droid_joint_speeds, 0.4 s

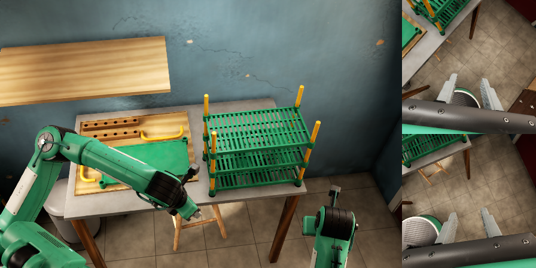R joints 123 80 -82 89 96 -108 -7, 502 -594 356, 38 8 -92, 30 -95 4, 44. L joints 129 -8 -82 85 -75 86 -111, 422 -235 357, 37 -18 -91, -47 -88 -2, 44. Torso joints 498. Base. Camera -105 -505 1363, 60 27 -75, 41 -91 0

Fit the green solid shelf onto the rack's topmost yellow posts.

[-0.11, -0.14, -0.15, 0.43, 0.08, 0.18, 0.23, 0.60, -0.18, 0.39, -0.11, 0.46, -0.01, -0.03, 0.13, 0.60, 0.000, 0.000, 0.000, 0.000]
